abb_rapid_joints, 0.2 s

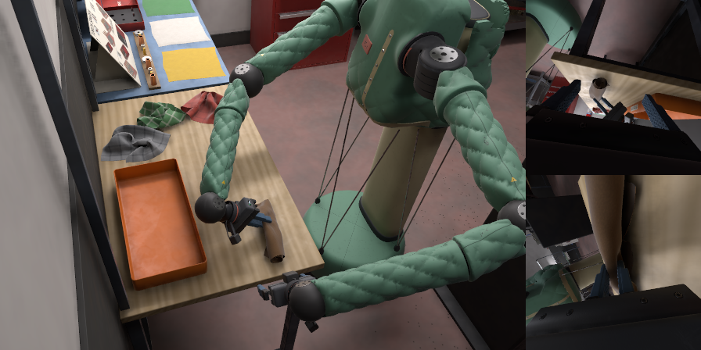R joints 71 -13 -92 51 -56 103 -23, 633 358 892, -82 0 -58, 58 0 -82, 15. L joints 81 82 -99 90 133 -71 -96, 668 601 938, 0 -67 -74, 100 0 0, 110. Torso joints 733. Base. Camera 966 1176 2011, -25 -65 -72, -95 31 5
T_ROB_R: MoveAbsJ [71.4,-13.1,-92.2,51.2,-55.9,102.7,-22.6], vmax, fine, tool0;
T_ROB_R: g_MoveTo 14.9;
T_ROB_L: MoveAbsJ [81.1,81.5,-99.2,90.3,132.8,-70.5,-96.2], vmax, fine, tool0;
T_ROB_L: g_MoveTo 110.0;
Set_torso [732.9];
Set_base [0.0,0.0,0.0];

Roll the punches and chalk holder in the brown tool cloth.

T_ROB_R: MoveAbsJ [71.1,-13.2,-92.1,51.1,-55.5,103.1,-22.5], vmax, fine, tool0;
T_ROB_R: g_MoveTo 7.7;
